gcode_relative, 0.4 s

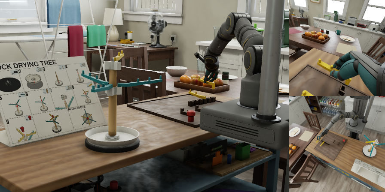R 585 -404 106, 54 -5 -84, -8 -100 0, 7, tips 13 30 104, 18 49 105, 4 50 105. Base. Camera -714 1361 495, 68 -70 -21, -71 -70 2

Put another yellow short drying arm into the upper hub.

G91 G1 X9.4 Y24.7 Z7.6 A-0.3 B-0.3 C3.0 S0.0
